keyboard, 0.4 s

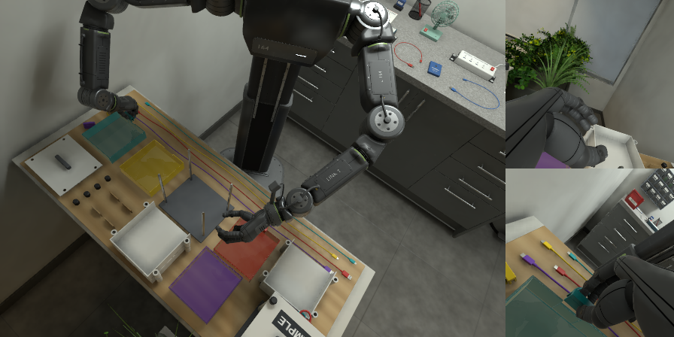R -337 928 744, 0 100 0, 61 0 79, 7, tips 12 29 105, 20 50 105, 5 49 105, -9 35 50, -18 34 45. L 27 749 277, -86 42 29, 32 0 95, 28, tips 13 -19 104, 20 -59 105, 5 -60 105, -9 -34 55, -18 -33 50. Base. Camera 1010, 12 85 51, 99 -14 0

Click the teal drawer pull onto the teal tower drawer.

R> a2 f4 k1 q1 l2 x7 thumb 0 -3 0 ring 0 -1 2 little 0 0 1
